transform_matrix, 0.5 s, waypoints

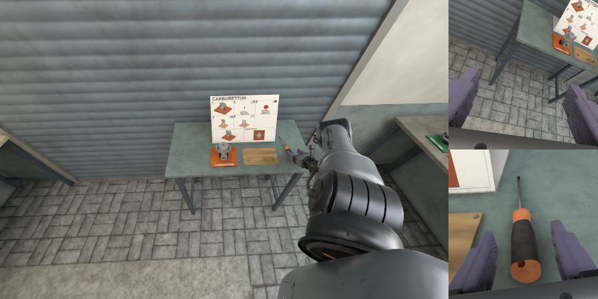R 63 -800 50, 55 -69 -48, -78 -62 0, 60. L 546 244 499, 24 -82 -53, -85 -44 30, 94. Base. Head -65 52. Camera 191 -68 862, 26 -56 -79, -91 -42 0
right matrix: 0.300 -0.781 0.548 0.063 -0.373 -0.624 -0.687 -0.800 0.878 0.002 -0.478 0.050; gripper: 0.060
left matrix: 0.473 -0.848 0.238 0.546 -0.376 -0.438 -0.816 0.244 0.797 0.296 -0.526 0.499; gripper: 0.094
base: 0.000 0.000 0.000
head: -1.140 0.908

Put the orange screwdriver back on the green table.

right matrix: 0.419 -0.779 0.466 0.033 -0.517 -0.627 -0.583 -0.758 0.746 0.004 -0.665 0.140; gripper: 0.094
left matrix: 0.473 -0.849 0.238 0.546 -0.376 -0.438 -0.816 0.244 0.797 0.296 -0.526 0.499
head: -1.138 0.908
